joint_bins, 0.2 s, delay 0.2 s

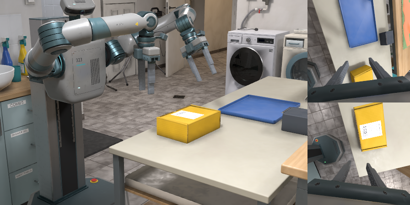R joints 116 30 -95 96 113 -96 0, 585 -128 193, 0 0 -100, 92 -39 0, 60. L joints 131 50 -116 119 -92 70 -26, 625 260 185, 50 -3 -87, 86 -6 50, 80. Torso joints 529. Base. Camera 1522 -1307 570, -58 76 -28, 79 61 0

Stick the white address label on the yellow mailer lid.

done
